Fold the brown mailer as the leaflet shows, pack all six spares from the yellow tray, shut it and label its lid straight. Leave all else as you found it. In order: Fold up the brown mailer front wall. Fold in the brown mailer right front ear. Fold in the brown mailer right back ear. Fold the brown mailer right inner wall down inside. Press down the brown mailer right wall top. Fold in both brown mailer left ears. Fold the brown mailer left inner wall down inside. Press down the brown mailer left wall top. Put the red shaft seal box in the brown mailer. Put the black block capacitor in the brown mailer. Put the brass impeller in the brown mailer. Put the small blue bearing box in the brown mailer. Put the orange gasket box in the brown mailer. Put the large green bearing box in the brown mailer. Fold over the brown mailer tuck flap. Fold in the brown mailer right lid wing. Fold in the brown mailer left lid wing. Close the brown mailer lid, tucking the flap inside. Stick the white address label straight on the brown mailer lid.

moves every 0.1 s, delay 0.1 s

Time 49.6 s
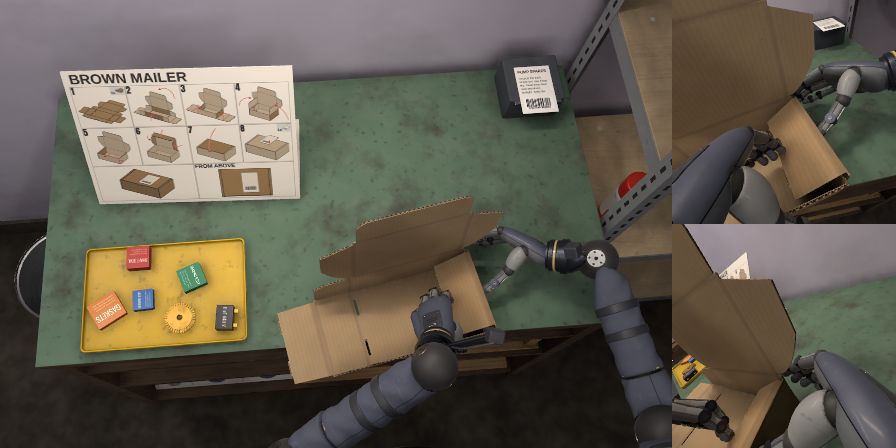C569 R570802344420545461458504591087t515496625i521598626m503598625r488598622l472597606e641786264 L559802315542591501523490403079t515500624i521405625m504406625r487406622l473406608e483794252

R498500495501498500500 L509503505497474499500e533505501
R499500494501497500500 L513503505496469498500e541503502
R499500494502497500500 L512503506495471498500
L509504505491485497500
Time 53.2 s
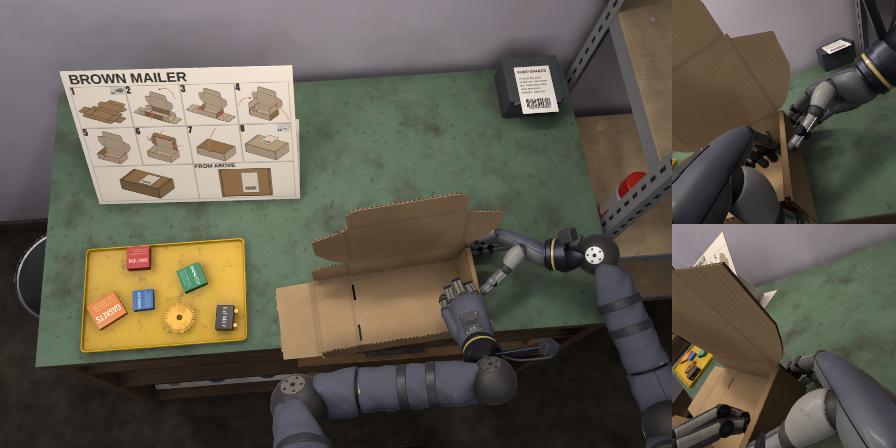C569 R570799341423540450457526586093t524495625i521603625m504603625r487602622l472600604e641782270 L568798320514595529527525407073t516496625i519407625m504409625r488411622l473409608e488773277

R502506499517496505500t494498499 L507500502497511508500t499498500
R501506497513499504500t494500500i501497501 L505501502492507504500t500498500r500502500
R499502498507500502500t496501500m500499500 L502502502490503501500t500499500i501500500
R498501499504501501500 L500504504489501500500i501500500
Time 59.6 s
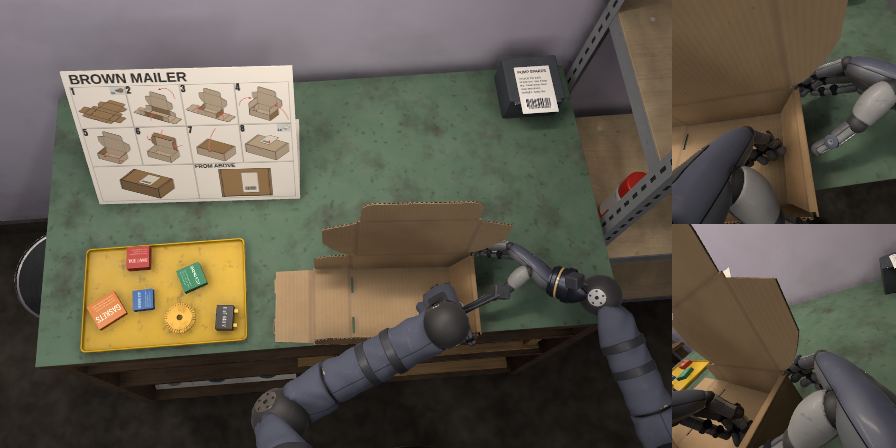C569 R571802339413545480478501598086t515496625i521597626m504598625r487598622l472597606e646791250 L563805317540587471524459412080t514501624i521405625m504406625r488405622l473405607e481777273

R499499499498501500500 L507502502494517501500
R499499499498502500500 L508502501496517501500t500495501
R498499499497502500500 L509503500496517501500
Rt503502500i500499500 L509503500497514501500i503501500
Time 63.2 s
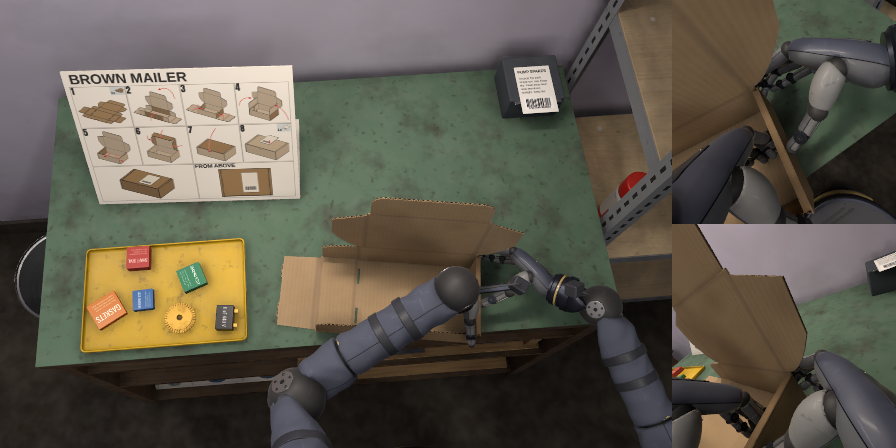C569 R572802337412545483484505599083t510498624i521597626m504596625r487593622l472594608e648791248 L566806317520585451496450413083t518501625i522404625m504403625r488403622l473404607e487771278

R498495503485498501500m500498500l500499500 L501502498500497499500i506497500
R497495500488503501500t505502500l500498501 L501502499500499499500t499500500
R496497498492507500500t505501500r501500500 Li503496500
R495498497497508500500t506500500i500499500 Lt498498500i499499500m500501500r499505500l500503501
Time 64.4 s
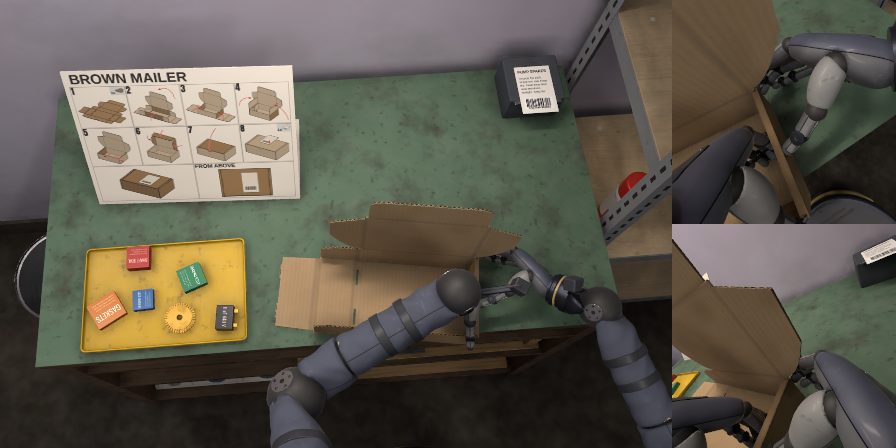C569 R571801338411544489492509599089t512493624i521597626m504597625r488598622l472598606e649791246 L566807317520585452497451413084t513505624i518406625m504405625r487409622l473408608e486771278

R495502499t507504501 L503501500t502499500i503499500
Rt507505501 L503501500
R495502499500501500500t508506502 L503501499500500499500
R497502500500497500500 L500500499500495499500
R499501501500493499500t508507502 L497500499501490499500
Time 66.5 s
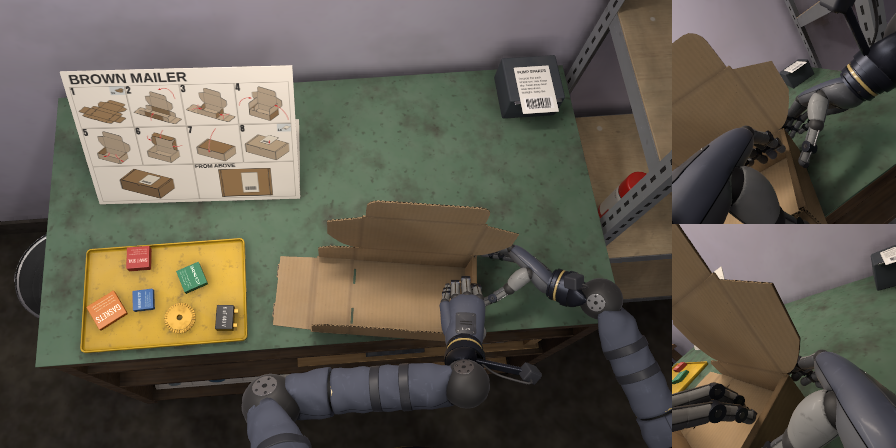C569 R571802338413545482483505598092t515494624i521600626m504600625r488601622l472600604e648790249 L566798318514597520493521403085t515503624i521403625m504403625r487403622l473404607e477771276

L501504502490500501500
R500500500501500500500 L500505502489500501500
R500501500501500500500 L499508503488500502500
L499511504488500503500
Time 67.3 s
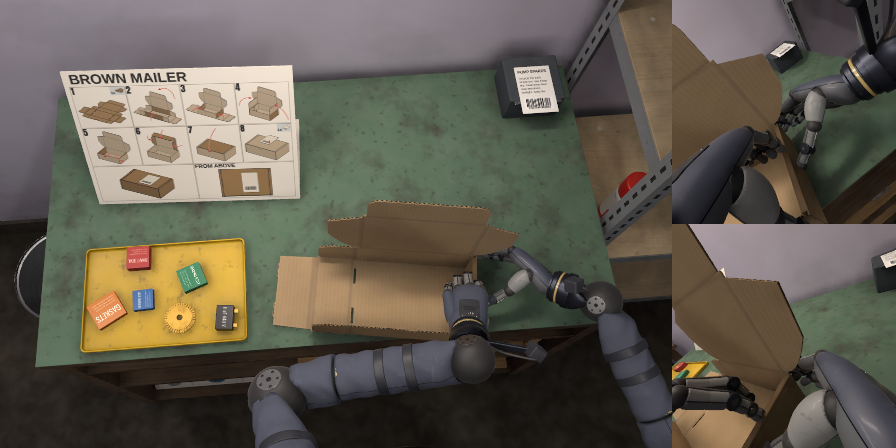C569 R571802338413546483482503598092t515494624i521600626m504600625r488601622l472600604e648791249 L566798319513598513493514401085t515503624i521403626m504403625r487403622l473404607e478770278

L499497495518499497500i501502500
L500496496507500498500i500500499
Li500499500
hold
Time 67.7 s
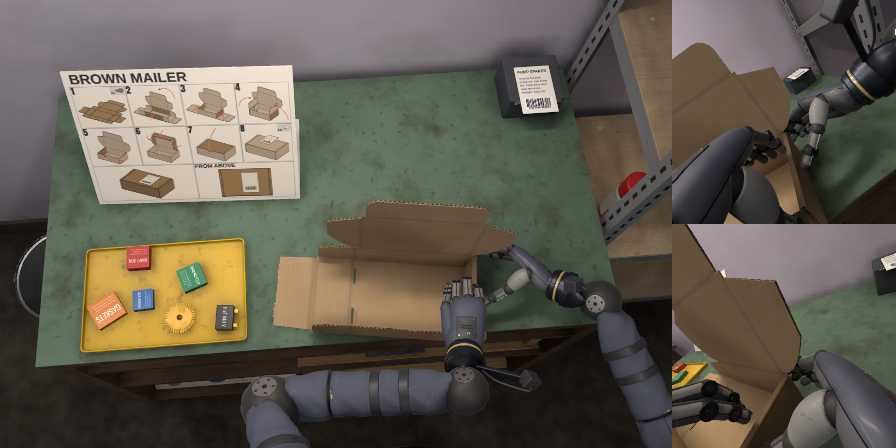C569 R571802338413546484482501598092t515494624i521600626m504600625r488601622l472600604e648791249 L565797318515594530494531405084t515503624i522404625m504403625r487403622l473404607e476772275

hold
L500500500
R504500498500506497500t500503501i500499500m500499500r500497500l500498501 L495499500497505503500t500508499i500493499m500492500r500492500l499493497
R511501496500517493500t500510502i500496501m500497500 L487497502492515507500t500509499i500492499m500491500e477479506
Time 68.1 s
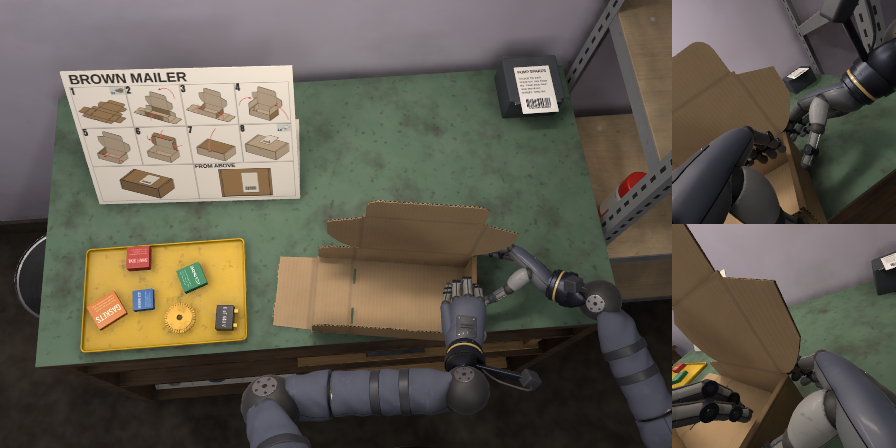C569 R572802338413548487486502599091t515494624i521600626m504600625r488600622l472600605e649791248 L565797318514595527491528405089t515505624i522401626m504401625r487401622l473403606e475771276

R514501492500524490500t500503500i500499500m500499500 L480495503489522509500i500493499r500493500l499493496e467468508
R506502478499517480500t500510501i500496501m500498500e496510476 L475493503487526511500r500497500e466464507
R496503467496508470500t500516500i500492501m500495500e491508491 L474493503486529512500e469463505
R496501477497503476500t500498500i500501500m500499500 L477499507489532509500
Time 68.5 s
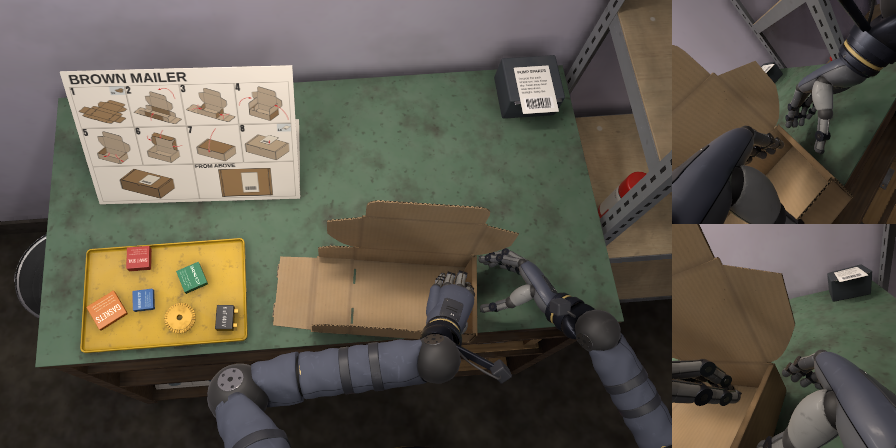C569 R575804330429571505511503599074t516507626i521594627m504597625r488598622l472598605e649794238 L555795319504600506453507412096t515512623i521396625m504394625r487393622l472399604e462756279

R499500492499501490500t499490498i500503499 L483507511494535505500
L487512513497536502500
R500501499t500494499 L489514514499537501500
L489516515500536500500
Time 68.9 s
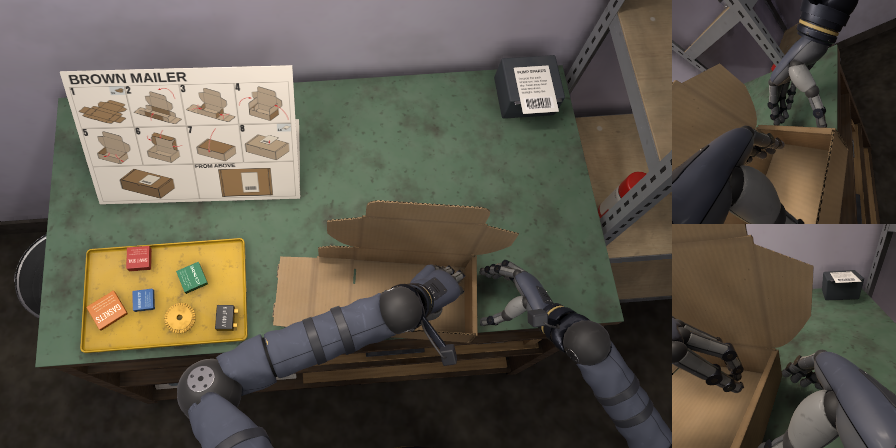C569 R575804328436577506512503599085t515497624i521597626m504597625r488598622l472598605e648794239 L548799323499600499415498448096t515512623i521396625m504394625r487393622l472399604e455749278

L489516515500534499500
L497522509500523499500
L506529502500510499500
L507523499
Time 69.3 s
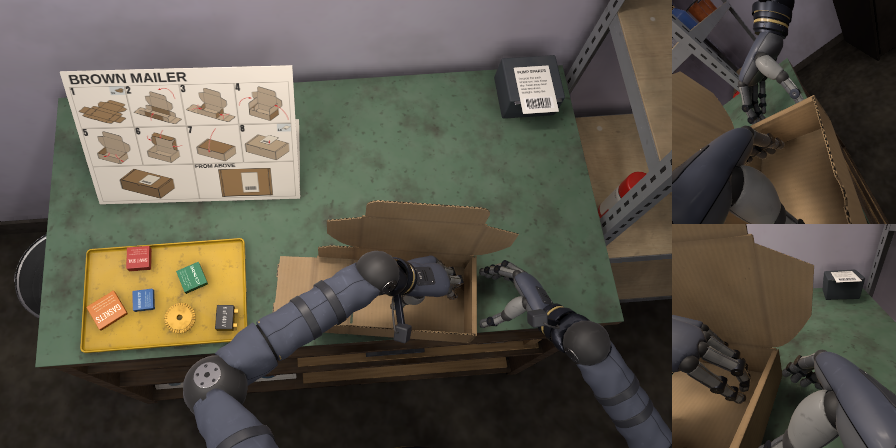C569 R575805328436577505512503599086t515496625i521597626m504597625r488598622l472598605e648794239 L546807328500600499402499479096t515512623i521396625m504394625r487393622l472399604e458750279

L503509499
hold
hold
R494500501 L506502500
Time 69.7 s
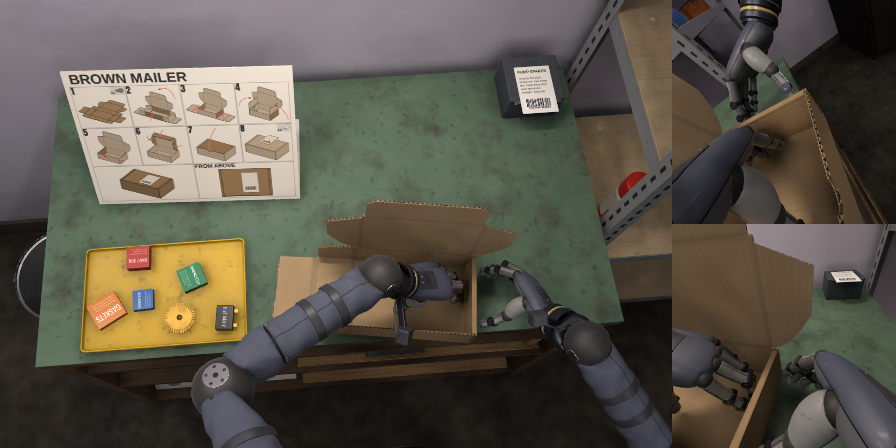C569 R575805328436577505512503599086t515496625i521597626m504597625r488598622l472598605e648794239 L548811327500600499402500480096t515512623i521396625m504394625r487393622l472399604e460753279

R489500500500499500500 L512505497500499500500
R492500495500492500500 L511504486500492500500
R500500490500485500500 L505501477500485500500
R506500491500488500500 L497497481501489500500e485496493
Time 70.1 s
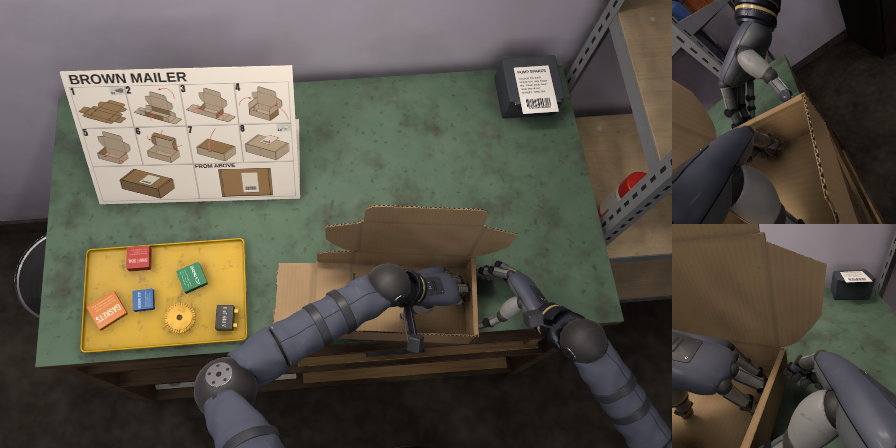C569 R573805326436577498501503600087t515496625i520598625m504597625r488598622l472598605e651792241 L551812322500600499405499469096t515512623i521396625m503396626r487393622l472399604e459754278

R510499497 L490496492m501497500
R508500501 L490497499
L496500499499500500500m501500500
R500500500 Lm500501500
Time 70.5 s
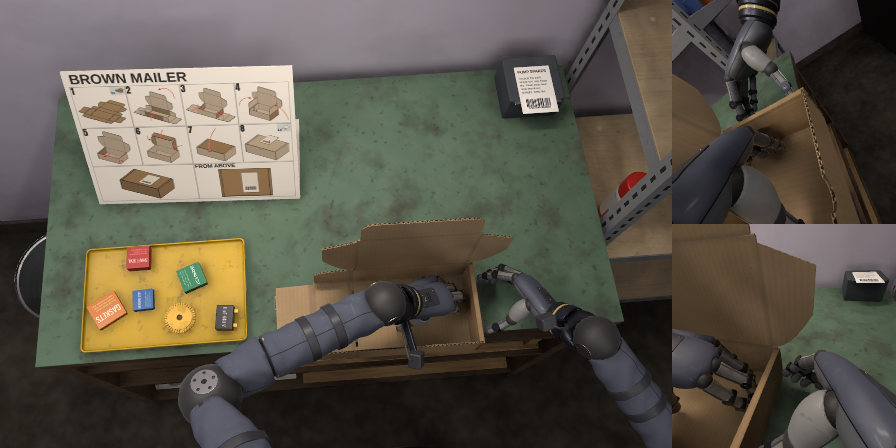C569 R576805325436577495497503600086t515496625i521597626m504597625r488598622l472598605e654790241 L548811320500600500406500465096t515512623i521396625m504393625r487393622l472399604e455753277

hold
R500496498500500498500t500503500i500497500m500496500r500496500 L497498500
R498480488500501487500t500504500i500496500m500495500l500495502 L482488500
R496465479502502475500t500504500i500496500m500495500r500495500 L465479500500501500500
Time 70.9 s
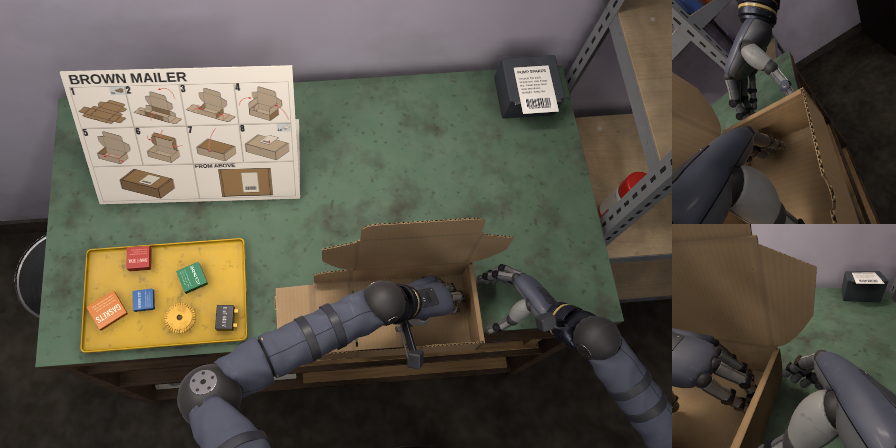C569 R576802323442581495498504600081t515499625i521595626m504594625r488595622l472597606e654789243 L545809320499600499406499465096t515512623i521396625m504394625r487393622l472399604e453752275

R491468483507493474500t500499500i500501500m500499500l500499501 L452479498500500500500
R484480491510480478500t500508500i500497500m500498500l500499501 L445485497500499501500
R481491497510470481500t500502500i500498500m500499500 L441491498499498502500
R479495500511467482500t500508500i500496500m500497500 L440494498499497502500e468485468
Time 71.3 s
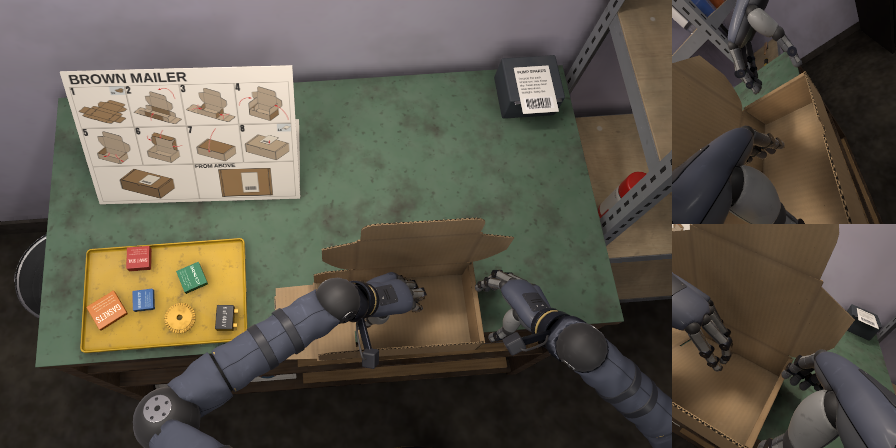C569 R572793318470595498480495598074t515503625i521592626m504592625r488592622l472595607e652786254 L526802319499600500406499465096t515512623i521396625m504394625r487393622l472399604e442747268

R478496500511466483500t500498500i500499500m500499500 L439496496499497501500e471485467
R477496499511466484500m500501500 L440496497498495500500
R478499500510465487500i500501500m500501500 L450497501496484496500
R479502501509463490500 L462498505494473490500
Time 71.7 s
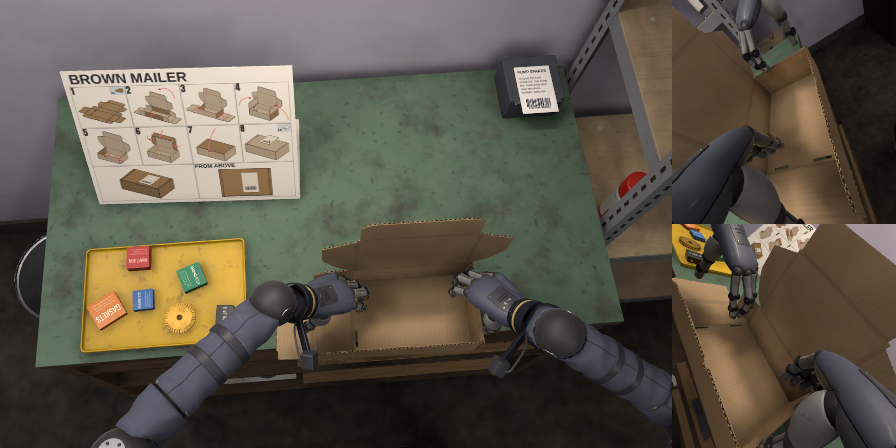C569 R562792319497600507428493569073t515503625i521591626m504591625r488592622l472593608e649777270 L498801319501600497412499453096t515512623i521396625m504394625r487393622l472399604e427740250

R481505502507462492500 L469499507494467487500
R481507502505462494500 L471500507494465487500
R480507502504462496500 L471499506494465487500
R481510503504464497500t500496500i500503500m500504500r500503500l500504498 L472499506494468487500
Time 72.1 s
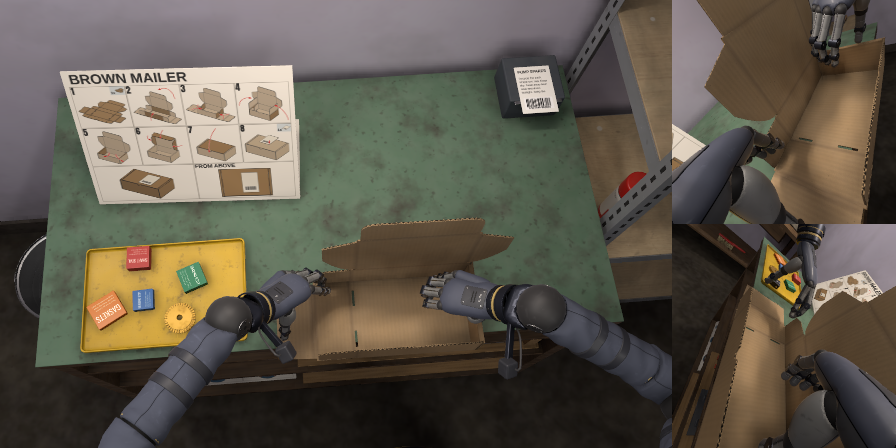C569 R554794320501599515402498518074t515502625i521591626m504591625r488592622l472592608e645771278 L485800322523597493447507415096t515512623i521396625m504394625r487393622l472399604e421738238

R489523504503477498500 L483500503496480492500
R496537505 L494500501499493497500
R500541504
R501535503l499503499
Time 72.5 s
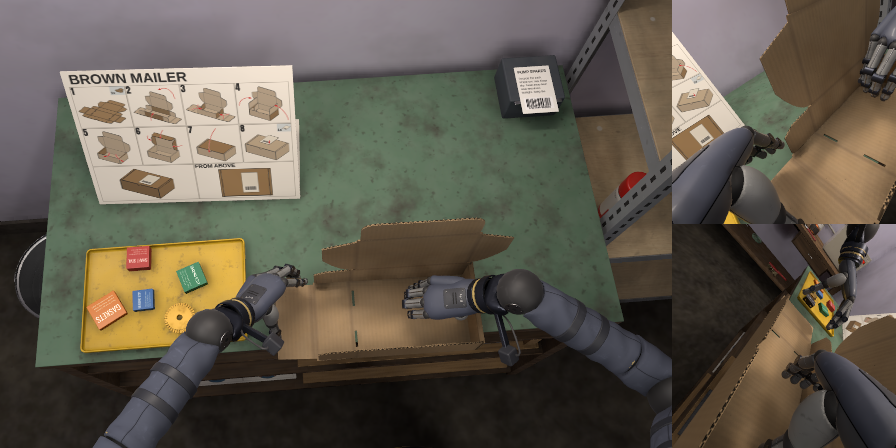C569 R551808322499598517400500497081t515498625i521594626m504595625r488595622l473593608e642774278 L481800323532595495464508407096t515512623i521396625m504394625r487393622l472399604e420738234

R500526501
R500518500
R501512500
Rt501503500i501500500m500499500
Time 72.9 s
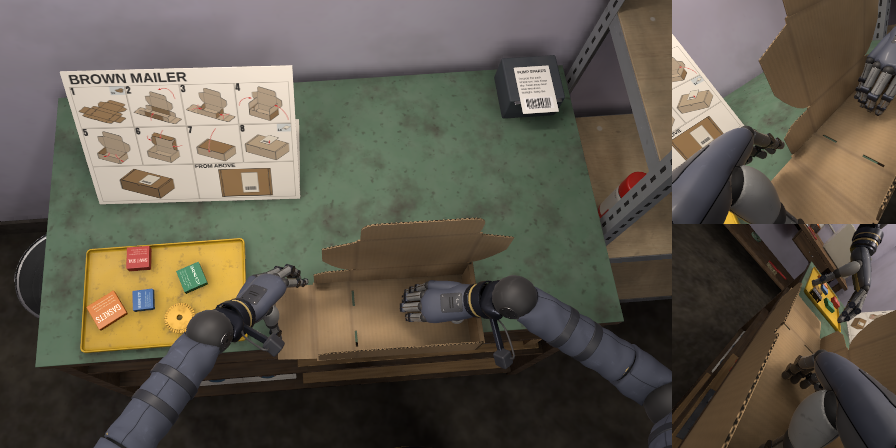C569 R550813322498598518400498498081t514498625i520593626m504595625r488595622l472596607e642776276 L481799322532595495463508407096t515512623i521396625m504394625r487393622l472399604e420737234

Rt501507501i501498500m500498500
Rt501511501i501496500m500497500
Rt501510501i501497500
Rt501507501i501498501m500499500
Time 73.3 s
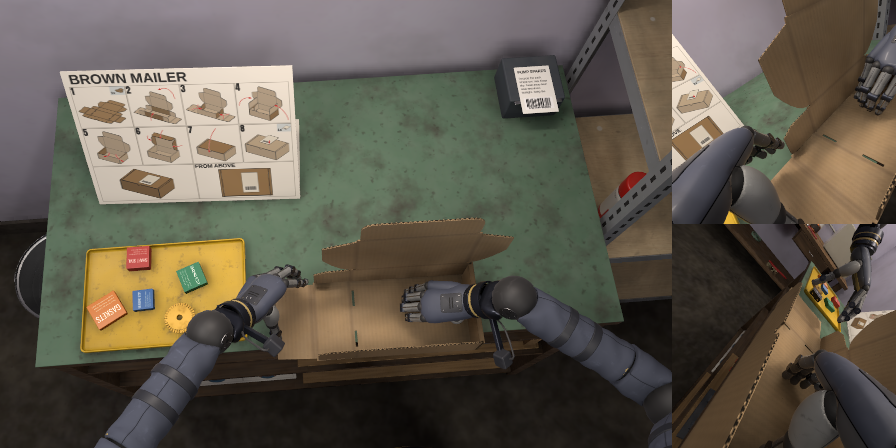C569 R550813322498598518400498498080t514498624i520593625m504592625r488595622l472596607e642776276 L481799322532595495463508407096t515512623i521396625m504394625r487393622l472399604e420738234

Rt501506501i501499501m500501500 L500501503
Rt501505500
Rt501504500i501500500 L500501503
Rt501503500m500501500
hold
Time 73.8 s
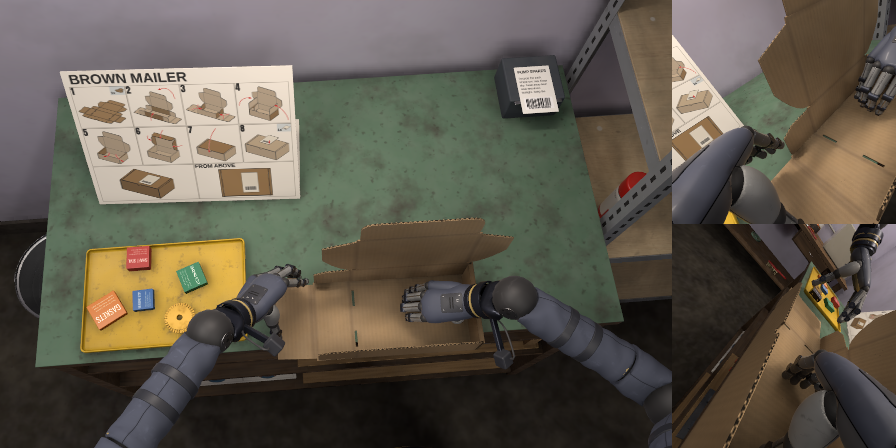C569 R550813322498598518400498498081t514498624i520593625m504593625r488595622l472596607e642776276 L481800322532595495463508407096t515512623i521396625m504394625r487393622l472399604e420738235

Rt501503501i501501500m500501500
L499506511498498500500e503500510
Rt501502501 L497515527495494498500
L507517531493492498500
L526512519493494500500
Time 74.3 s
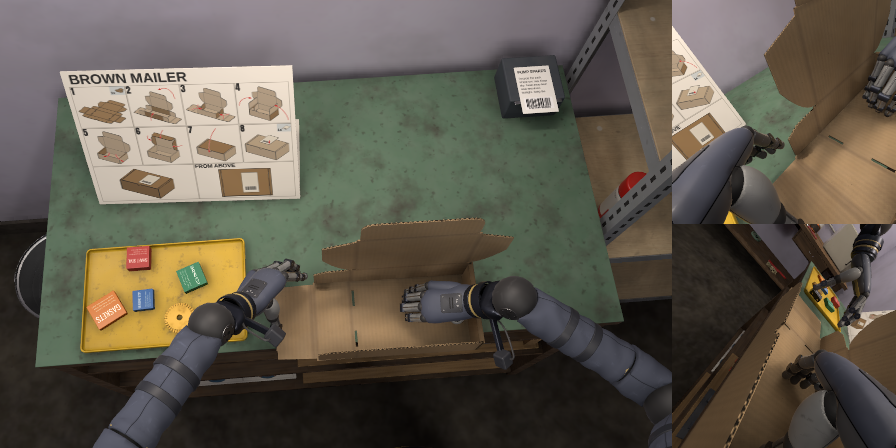C569 R550813322498598518400498498081t514497624i520593625m504594625r488595622l472596607e642776276 L481803329534594493469504405096t515512623i521396625m504394625r487393622l472399604e423740243

L534502497491497503500
L528493472487499507500
L525490459486499511500
L531490459489496514500i500498499
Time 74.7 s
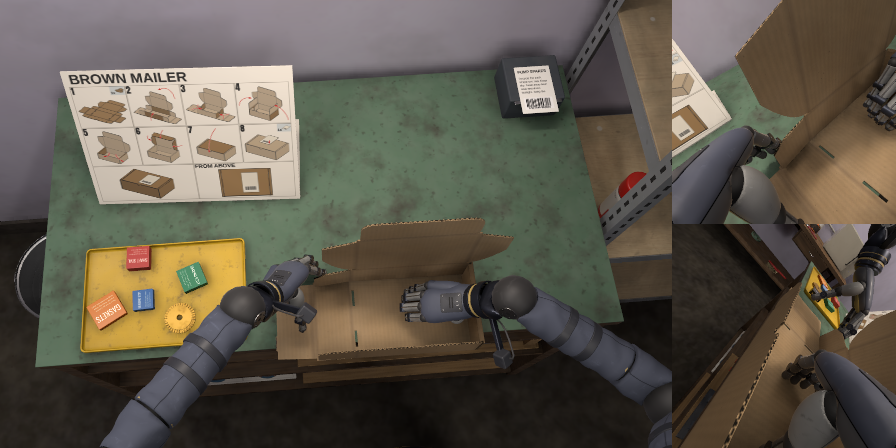C569 R550813322498598518400498498081t514497624i520593625m504594625r488595622l472596607e642776276 L493803323528594479473487405096t515512623i521396625m504394625r487393622l472399604e425739247

L529496470497494513500
Rt501503500 L516504484508493507500
L505510492515494501500
L501512494518495499500i501496499
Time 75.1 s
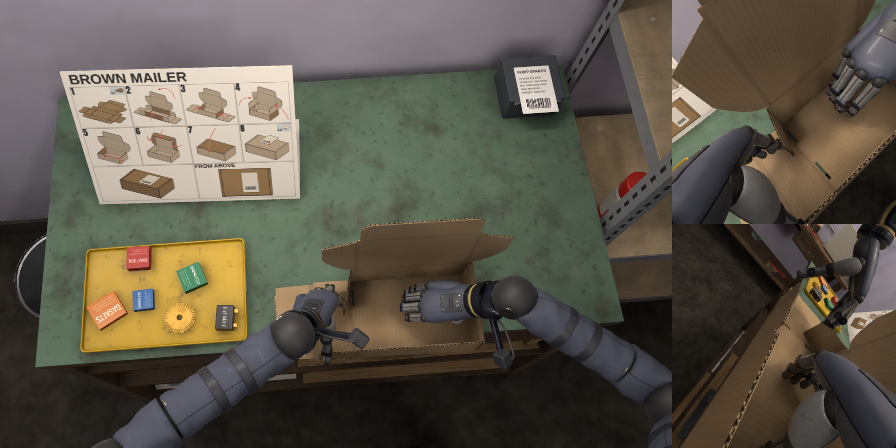C569 R550813322498598518400498498081t514498624i520593625m504594625r488595622l472596607e642776276 L502802312516597484485486402096t515512623i521397625m504394625r487393622l472399604e425741247

L506508502514493501500t500496501i500503500m500505500r500505500l500503502
L514502516505489503500i500504500e513512521
L518499522499489503500t500495501m500505500
L517500518498493503500t500498501m500505500r500503499
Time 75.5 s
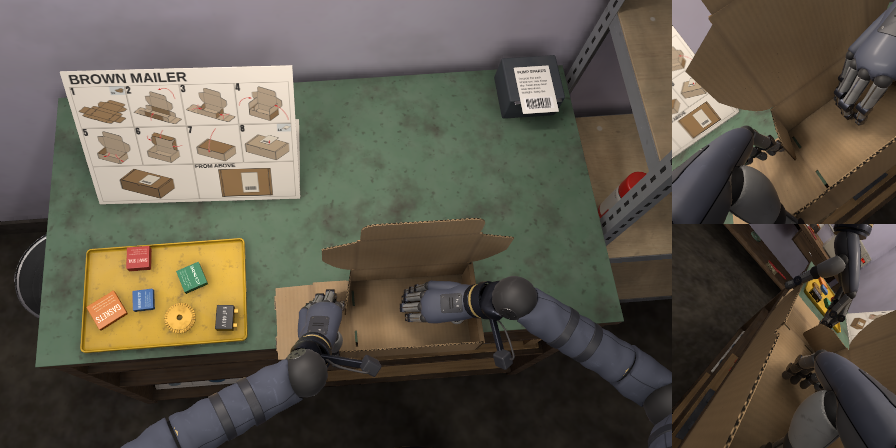C569 R550813322498598518400498498081t514497624i520593625m504594625r488595622l472596607e642776276 L506804315515599501498501400094t514510624i520404627m504398625r487398622l472402606e429746251

Rt501502501 L515501512499495503500i501496498r500503499
L514501510499495503500t503497501i501493498m500499500r500504500
L515502509499496502500t504498501i501492498r500501500
L517503507500498502500t504501500i501491498m500495500r500497500l500497499
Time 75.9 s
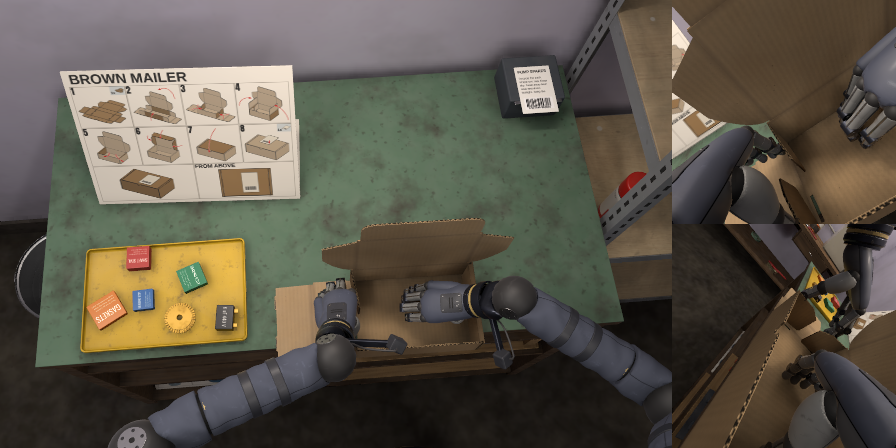C569 R550813322498598518400498498082t514497624i520592625m504594625r488595622l472596607e642776276 L511804319511599500506500400090t511508624i520405627m504401625r487402622l472402606e435749259

L518503505500499502500t504503500i501491498m500495500r500492500l499494497
Rt501503500 L518503504499499501500t506505499i501493498m500495500r500492500l500494497
L517504503499499501500t506507499i501495499
L516504503499499501500t505506499i501496499l500498499
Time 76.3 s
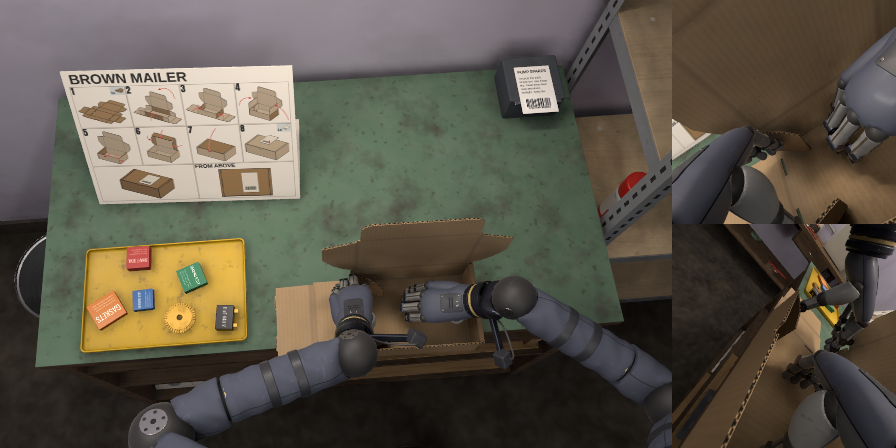C569 R550813322498598518400498498081t514497624i520593625m504594625r488595622l472596607e642776276 L518805320509600501508500400096t513509624i520396625m504395625r487394622l472397603e441752265

L516503503499499501500t504506499i501496499e515503513
L515503504499499501500e515502513
L503502502501500500500i501499500e502500502
L481499498503502499500t503506498i500501500e480495483
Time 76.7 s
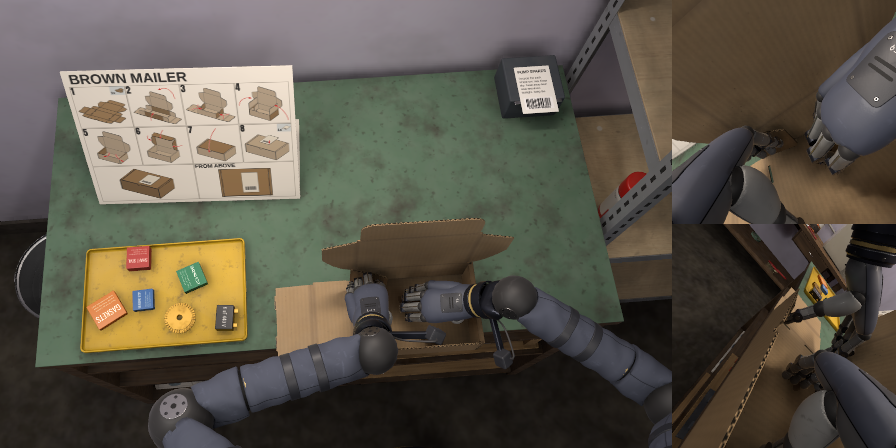C569 R550813322498598518400498498081t514497624i520593625m504594625r488595622l472596607e642776276 L524806321507600500509499400096t515510624i521393624m504395626r487393622l472396602e446753269

L463497495505504498500m500498499e466489468
L457496494505505497500t499506498m500499500e462485461
L458497495505505497500t498504498e464483459
L459497496505505497500t497504498
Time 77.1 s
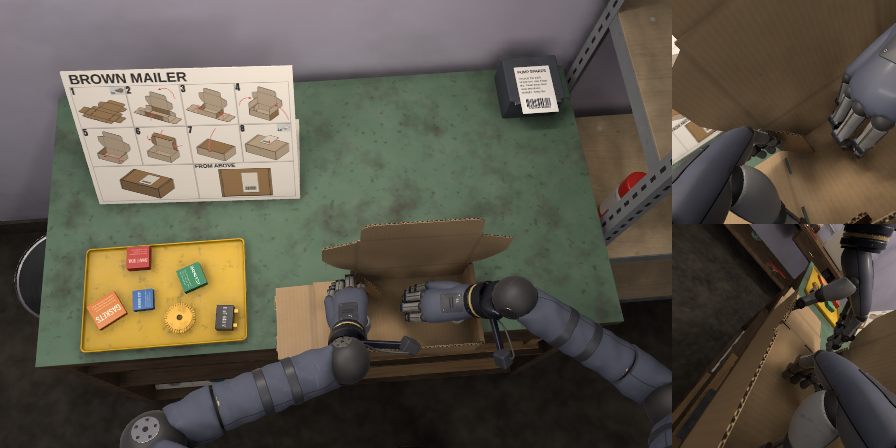C569 R550813322498598518400498498081t514497624i520593625m504594625r488595622l472596607e642776276 L509805319511599507504507400096t518514623i521395624m504393625r487393622l472396602e431747253

L468497497504504498500t498498500
L484499499t499496502
Lt499496502
hold
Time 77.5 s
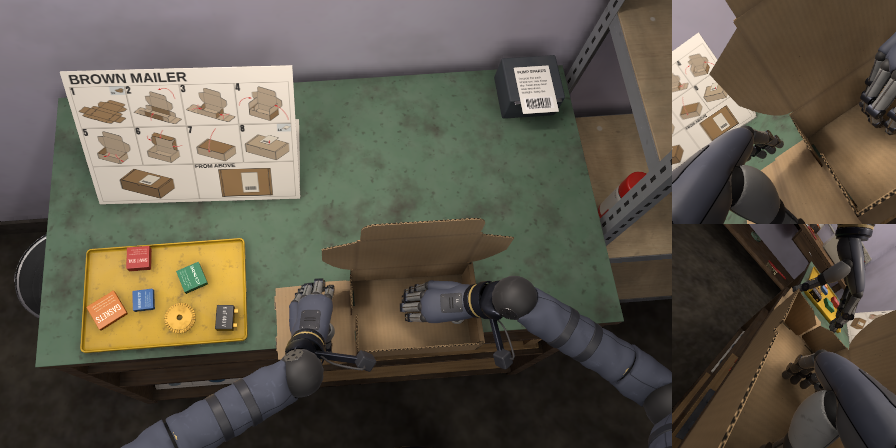C569 R550813322498598518400498498081t514497624i520593625m504594625r488595622l472596607e642776276 L499803318514598511499512401096t516513622i521394624m504393626r487393622l472396602e425744245

hold
hold
hold
L514502501494500500500t500496501i500508502m500504500r500504500l500503502
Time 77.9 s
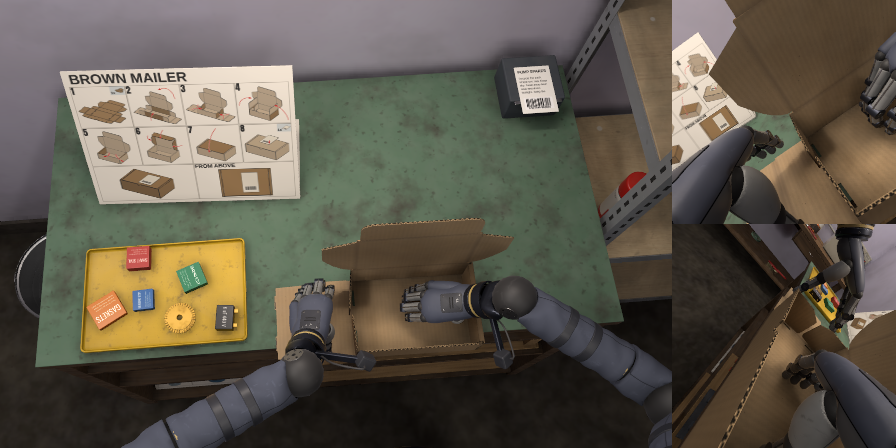C569 R550813322498598518400498498081t514497624i520593625m504594625r488595622l472596607e642776276 L499803318513598511500511401096t515512623i521394624m504393626r487393622l472396602e425744245

L527504500489500500500m500505500r500505500
L526503503491498501500t500492501r500505500l500503502
L517502507496496502500i500502500m500505500r500505500l500504502
L514502508498496502500
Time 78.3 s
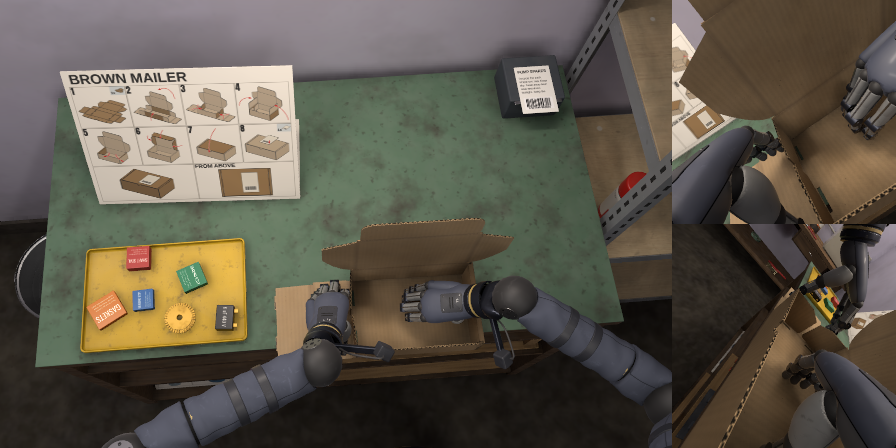C569 R550813322498598518400498498081t514497624i520593625m504594625r488595622l472596607e642776276 L508804318512599501502501400090t515505624i521402626m504398625r488399622l472399604e432747255

L514502508499496502500t500501500i500498500m500499500
L514502507500497502500t501503500i500496500m500496500r500499500l500499500e514504517
L515503504500498501500t502505500i500494499m500494500r500494500l500496498e513503515
L516503503500499501500t502507499i500493498m500495500r500492500l500494497
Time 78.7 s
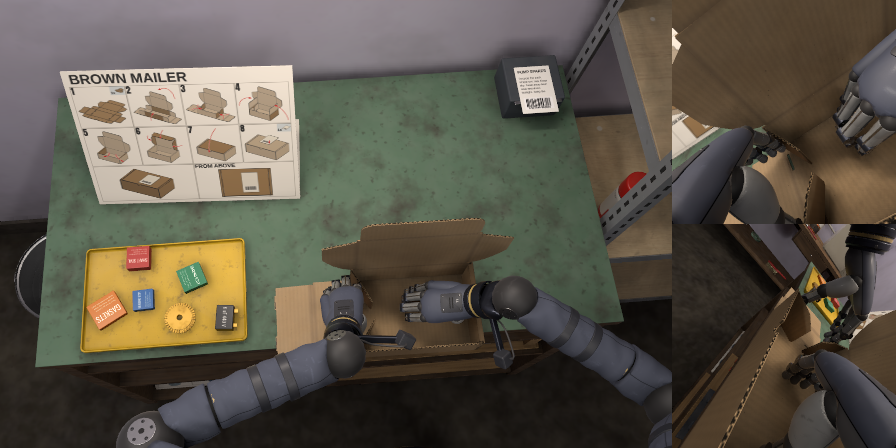C569 R550813322498598518400498498082t514497624i520593625m504594625r488595622l472596607e642776276 L514805320509600501507500400091t513505624i521400626m504398626r488401622l472401605e437749262

L516503502499499501500t503507499
L516504502499499501500t503506499i501495499r500497500
L516504502500499501500t502505499
L515504502500499501500t502505498
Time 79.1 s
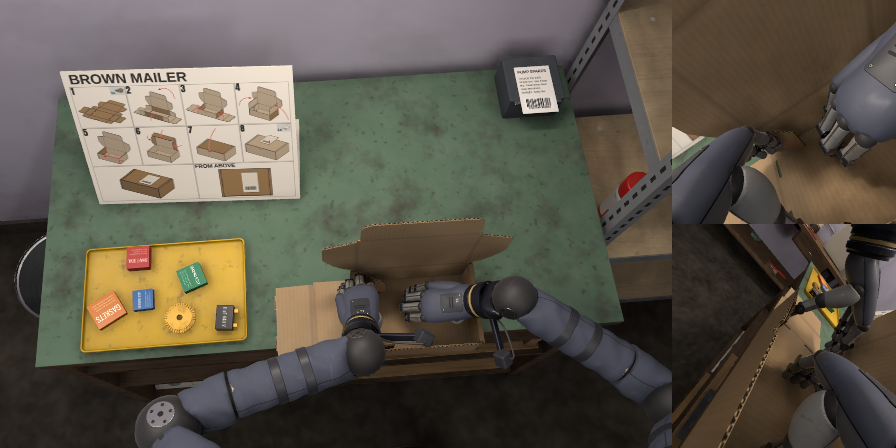C569 R550813322498598518400498498081t514497624i520593625m504594625r488595622l472596607e642776276 L520805320508600500508499400096t514510623i521395624m504394626r487394622l472396603e442751266

L511503501500499501500
L492501499502501499500t503507498i500499500
L471498497504504498500
L459497496505505497500e463484465
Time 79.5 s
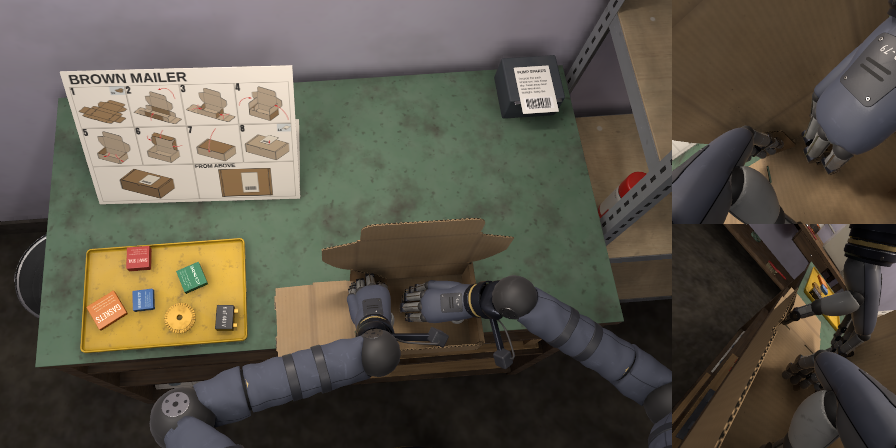C569 R550813322498598518400498498081t514498624i520594625m504594625r488595622l472596607e642776276 L521806320508600503508502400096t517511623i521394624m504394626r487393622l472396603e440752264

L457496495505505497500t499505498
L458496496505505497500t499503498
L461497497505505497500t498500500
L475499499t498497501
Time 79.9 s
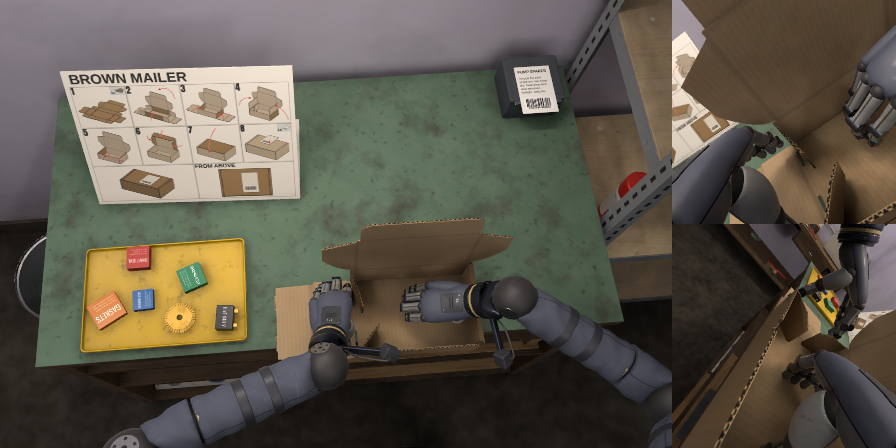C569 R550813322498598518400498498081t514497624i520593625m504594625r488595622l472596607e642776276 L503804318513599510501510400096t517516621i521394624m504394626r487393622l472396603e426744247

Lt500496502
Lt500497501
L500501502
hold
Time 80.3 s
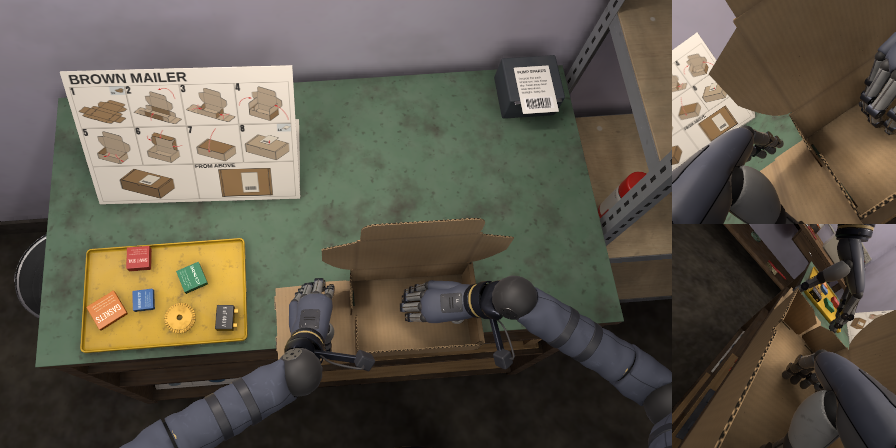C569 R550813322498598518400498498081t514497624i520593625m504594625r488595622l472596607e642776276 L499803318514598511499511401096t516512623i521394624m504394626r487393622l472396603e425743245

hold
hold
hold
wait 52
L487499492512499501500t500492502i500507502m500503500r500503500l500503501
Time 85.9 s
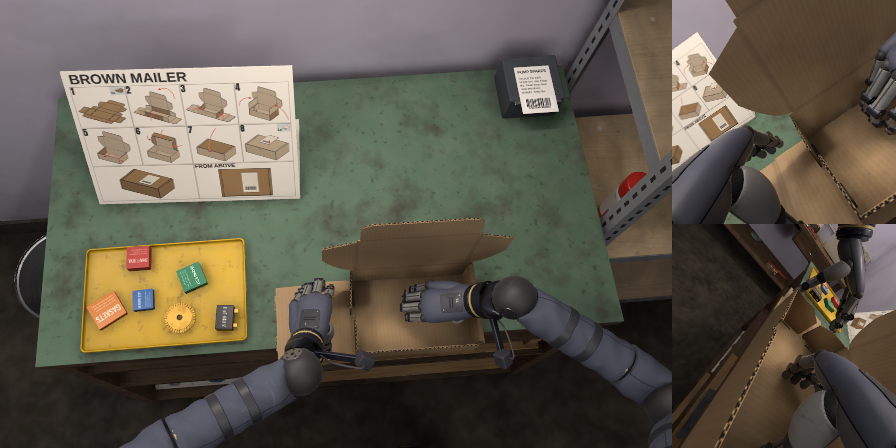C569 R550813322498598518400498498081t514497624i520593625m504594625r488595622l472596607e642776276 L499803318514598511499511401096t515512623i521394624m504394626r487393622l472396603e425743245

L476497482524498503500t500490502i500509502m500511500r500511500l500508504
L472496477527497504500i500508501l500504502e486505447
L473496479526497503500t499495500i500504500m500504500r500504500l500502501e491503453
L476500482525497502500t499501500i500499500r500502500
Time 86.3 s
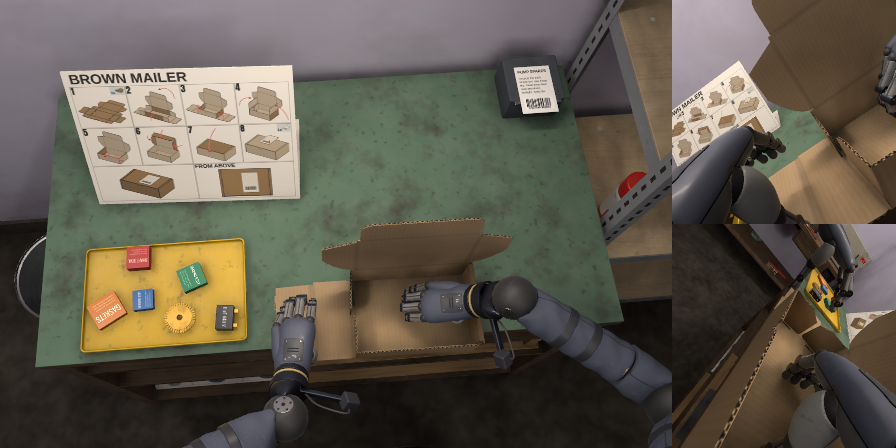C569 R550813322498598518400498498081t514497624i520593625m504594625r488595622l472596607e642776276 L488801310508588546502546411083t515502625i521404626m504404626r488403622l473404607e420744225

L480504483525497501500t500493501i500502501m500502500
L482507484526497499500t500499500i500502500m500502500
L484512484528497497500t500492501i500504501
L486517485529497496500t501482500i500509501m500504500
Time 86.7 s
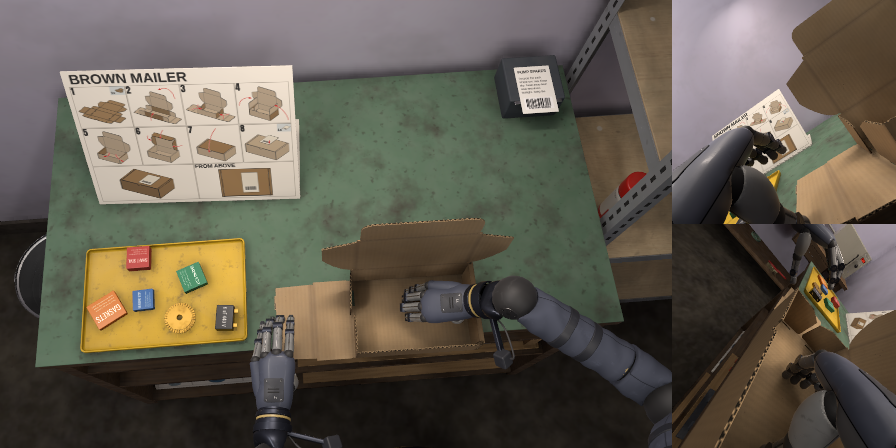C569 R550813322498598518400498498081t514497624i520593625m504594625r488595622l472596607e642776276 L479802304505564577506576436078t515498625i521405626m504405626r488404622l473404607e420748217

L490522488530497495500t501474499i500513501m500507500
L495523495528497496500t501481499
L498517508517498497500t499515499i500494498m500498500
L499506519505499497500t499525499i500488498m500494500e509513512
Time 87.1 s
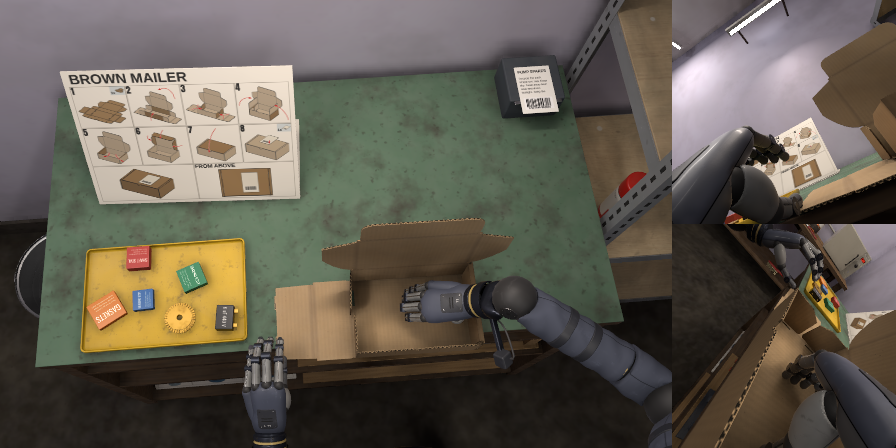C569 R550813322498598518400498498081t514497624i520593625m504594625r488595622l472596607e642776276 L477809302505531595513594468048t516476625i521416627m504410626r488404622l473404607e427764218

L498489519494500494500t499528499
L497479515485501489500t499528498
L498473514478501484500t500524497
L501472514474501482500t500512498
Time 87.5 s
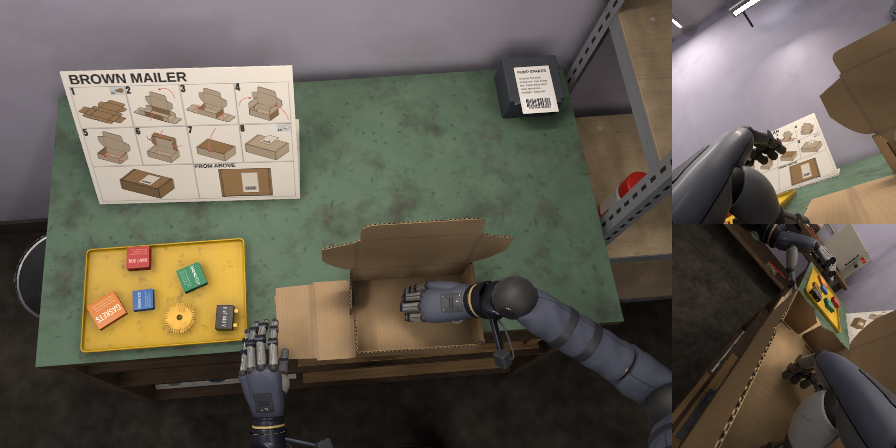C569 R550813322498598518400498498082t514497624i520593625m504594625r488595622l472596607e642776276 L476801309512547588527583452086t515506624i521405625m504405626r488404622l473404607e422754219

L504476515472503482500t500498500
L507482516472505482500t500492501
L510490515473507484500
L511496515474508486500t500496501
